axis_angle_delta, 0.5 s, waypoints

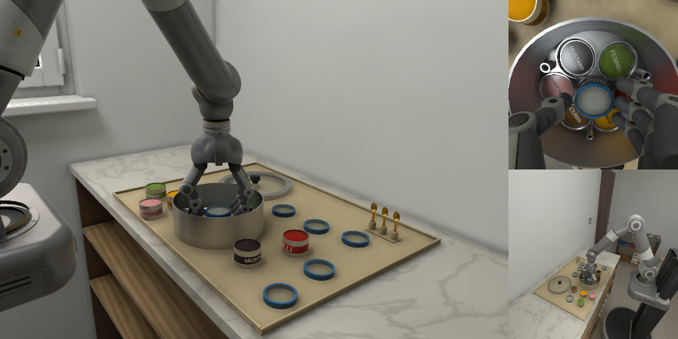R 514 84 918, 0 0 -100, 86 -52 0, 63, tips 0 -44 176, 30 42 178, 0 42 178, -30 41 178. Base. Camera 25 -630 1300, 61 73 -32, 77 -64 1

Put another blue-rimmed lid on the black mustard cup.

position: 0.0 0.0 5.8; rotation: -0.99 -0.13 0.01 0.5; gripper: 6.3; index: 0.0 0.0 0.0; middle: 0.0 0.0 -0.1; ring: 0.0 0.0 0.0
base: 0.0 0.0 0.0
